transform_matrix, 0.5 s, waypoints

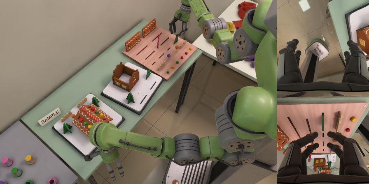R 448 -563 91, 10 33 -94, -96 29 0, 24, tips 18 -20 146, 18 20 146, -18 20 147, -18 -20 146. L 460 336 136, 0 0 -100, 74 -67 0, 126, tips 18 74 147, 18 -74 147, -18 -74 147, -18 74 147. Base. Camera 236 586 1100, 21 -52 -83, -92 -38 0
right matrix: -0.268 -0.958 0.102 0.448 -0.899 0.287 0.332 -0.563 -0.347 -0.003 -0.938 0.091; gripper: 0.024; thumb: 0.018 -0.020 0.146; index: 0.018 0.020 0.146; middle: -0.018 0.020 0.147; ring: -0.018 -0.020 0.146
left matrix: 0.672 0.740 -0.001 0.460 0.740 -0.672 -0.002 0.336 -0.002 0.001 -1.000 0.136; gripper: 0.126; thumb: 0.018 0.074 0.147; index: 0.018 -0.074 0.147; middle: -0.018 -0.074 0.147; ring: -0.018 0.074 0.147
base: 0.000 0.000 0.000

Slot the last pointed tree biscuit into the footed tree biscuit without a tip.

right matrix: -0.273 -0.957 0.099 0.447 -0.899 0.291 0.327 -0.560 -0.342 0.000 -0.940 0.073; gripper: 0.016; thumb: 0.018 -0.016 0.146; index: 0.018 0.015 0.146; middle: -0.018 0.015 0.147; ring: -0.018 -0.016 0.146
left matrix: 0.672 0.740 -0.001 0.460 0.740 -0.672 -0.003 0.336 -0.003 0.001 -1.000 0.136
